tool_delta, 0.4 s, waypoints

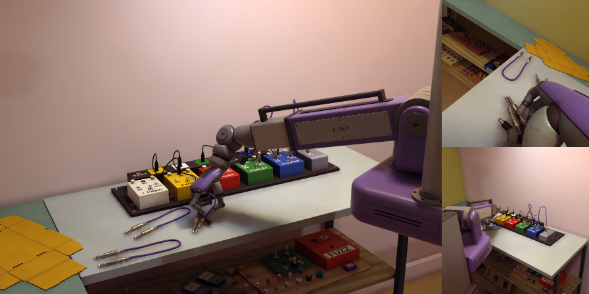R -51 763 1547, 12 98 -17, -87 2 -49, 10, tips 18 28 104, 17 68 105, 6 37 87, -9 32 78, -18 33 70. Base. Camera 797, -1 34 94, 100 2 0

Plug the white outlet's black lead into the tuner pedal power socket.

R500502518500500501501t500499500i500500500m501500500r500500500l500500500 B500500500
